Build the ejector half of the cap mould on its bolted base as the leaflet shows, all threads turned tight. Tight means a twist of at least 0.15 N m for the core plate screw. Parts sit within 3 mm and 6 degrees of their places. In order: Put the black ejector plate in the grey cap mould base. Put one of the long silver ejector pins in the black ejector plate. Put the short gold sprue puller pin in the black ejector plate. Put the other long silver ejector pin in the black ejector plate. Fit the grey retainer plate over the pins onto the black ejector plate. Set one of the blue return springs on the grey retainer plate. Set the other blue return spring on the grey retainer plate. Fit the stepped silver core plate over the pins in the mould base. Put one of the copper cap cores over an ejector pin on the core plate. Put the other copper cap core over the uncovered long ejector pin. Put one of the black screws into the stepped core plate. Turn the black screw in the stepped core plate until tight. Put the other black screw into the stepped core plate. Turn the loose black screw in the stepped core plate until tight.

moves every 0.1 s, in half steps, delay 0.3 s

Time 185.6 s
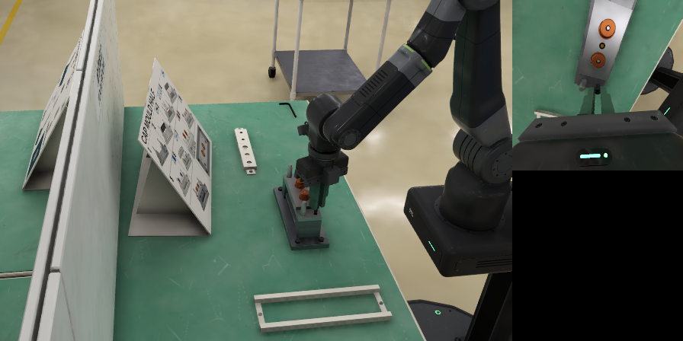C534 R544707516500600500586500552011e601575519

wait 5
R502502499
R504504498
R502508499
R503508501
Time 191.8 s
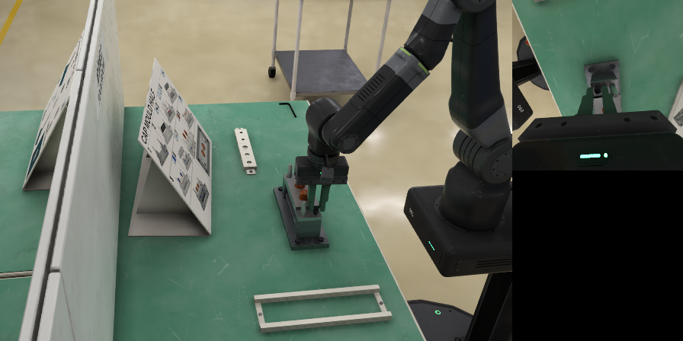C534 R544709517500600500402500481016e598576519

R503506501
hold
R500500500
R500500500500502500484
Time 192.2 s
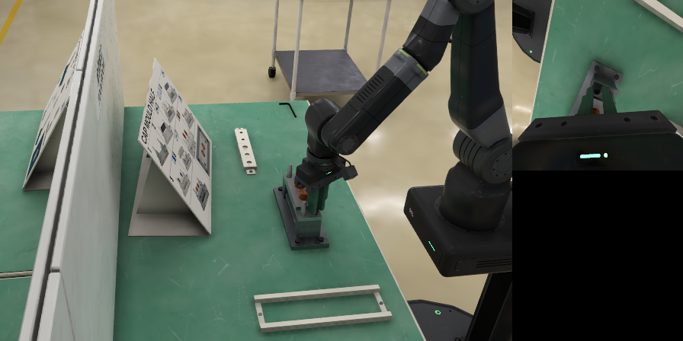C534 R544710517500600500423500436016e598576518

hold
R503500501500500500500
hold
hold
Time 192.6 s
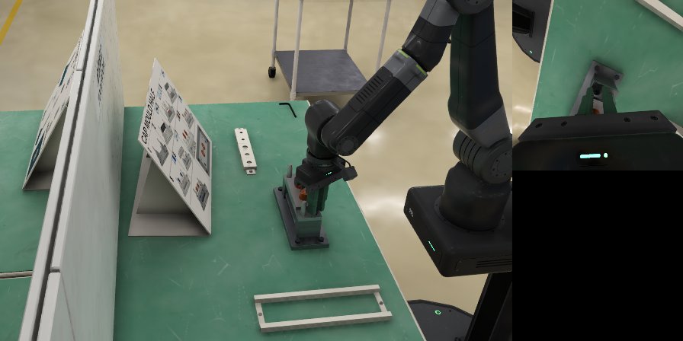C534 R544710517500600500422500437016e597576518

R500498500
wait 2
R500498500500510500500
R500498500500550500500
R500500500501592502500
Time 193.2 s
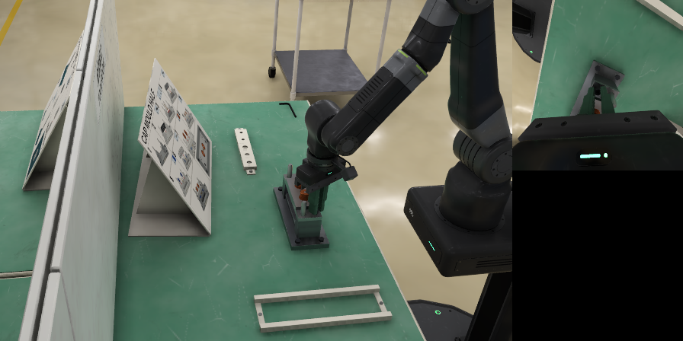C534 R544710517500600500423501437011e597576518

R500500500501610502500
R500500500500614500500
R500500500498614501500
R500500500501614502500
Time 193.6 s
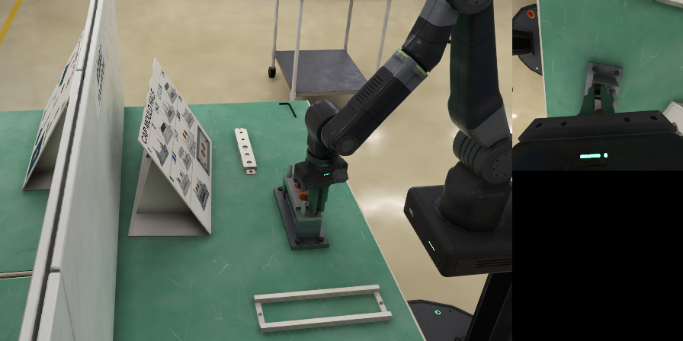C534 R544710517500600500406501467011e597576518

R500500500500614500500
R500500500500612500500
R500500500500612500500
R500500500500614500500
